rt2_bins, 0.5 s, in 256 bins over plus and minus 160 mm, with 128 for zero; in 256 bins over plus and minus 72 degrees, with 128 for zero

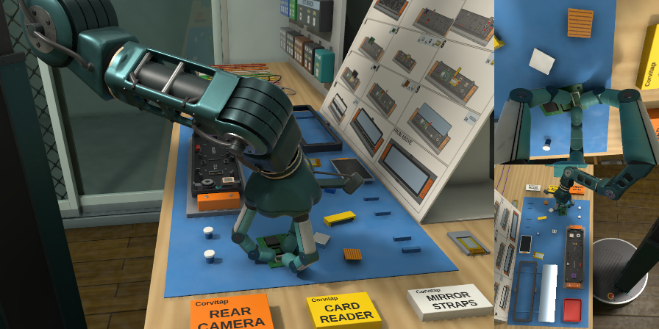R 434 43 0, 0 0 -100, -12 -99 0, 17, tips 0 -18 136, 13 7 134, -15 9 136. Base. Camera 594 -423 370, -37 83 -41, 92 40 -2

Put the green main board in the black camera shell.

0 118 139 162 128 128 128 251 128 128 128 127 128 128 129 128 128 128 128 128
